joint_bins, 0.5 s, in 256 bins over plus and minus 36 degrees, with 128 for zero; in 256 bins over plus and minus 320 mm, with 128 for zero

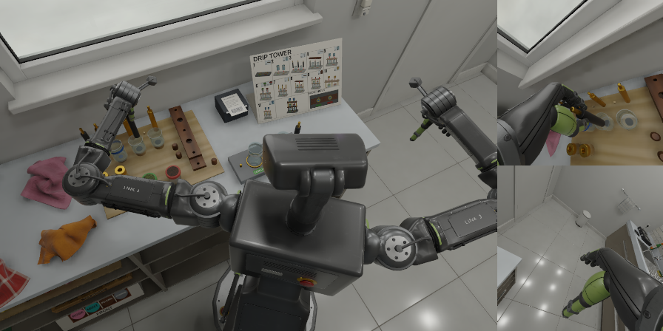R joints 112 61 -96 106 -113 104 -88, 489 -371 1135, -1 0 -100, 58 -82 -1, 96, tips 15 -12 123, 21 106 124, 4 106 125, -13 107 122, -28 104 102. L joints 93 97 -89 98 57 -77 64, 377 641 1043, 1 1 -100, -48 -88 -1, 14, tips 15 -30 125, 24 -60 126, 6 -59 125, -10 -43 56, -22 -42 51. Torso joints 456. Base. Camera -262 68 1941, 51 10 -85, 23 -97 3

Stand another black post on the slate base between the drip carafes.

128 128 128 128 128 128 128 255 128 128 128 128 128 128 128 128 128 128 128 128 128 128 128 134 121 129 217 126 79 191 1 128 128 128 128 128 128 128 128 128 128 128 128 128 128 128 128 128 128 128
